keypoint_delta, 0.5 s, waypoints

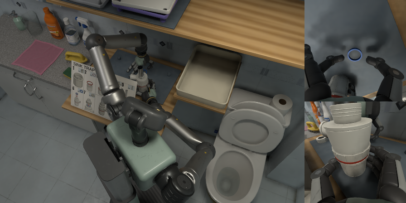R -110 1293 982, -32 22 92, 94 -2 33, 61, tips 0 -45 145, 23 37 146, 0 33 146, -23 33 146. L -115 1312 1121, 1 100 1, 94 -1 35, 51, tips 0 35 131, 23 -103 129, 0 -33 133, -23 -101 130. Base. Camera 1339, -4 83 55, 100 4 0

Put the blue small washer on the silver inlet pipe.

R500500500514500505486500495t500534493i500482496m500485498r500485497 L500512497505499501496499498t500500500i500500500m500500500r500498499 B500500500
